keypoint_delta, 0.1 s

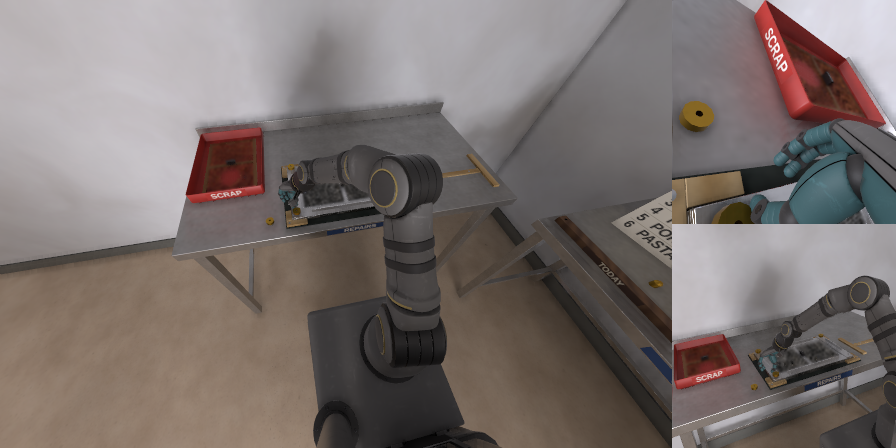R -155 591 515, -1 100 0, -78 0 63, 35, tips 19 22 102, 20 70 106, 6 69 105. Base. Head -12 54. Camera 630, 0 81 58, 100 0 0

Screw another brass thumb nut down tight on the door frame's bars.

R517503475511500493492500506t487487502i500500500m500501500 B500500500 E499500
